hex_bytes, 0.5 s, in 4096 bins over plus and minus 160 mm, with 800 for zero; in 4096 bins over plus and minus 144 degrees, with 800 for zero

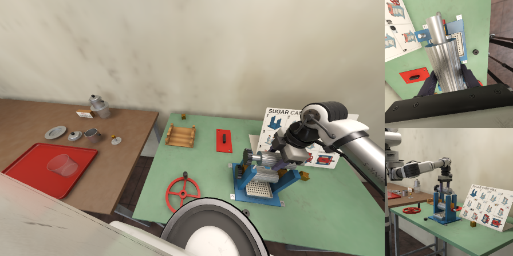R 303 433 239, -7 100 1, -13 0 -99, 55. Base. Camera 670, 0 73 68, 100 0 0

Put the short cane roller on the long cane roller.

81E7FE9FE800800800968800800800
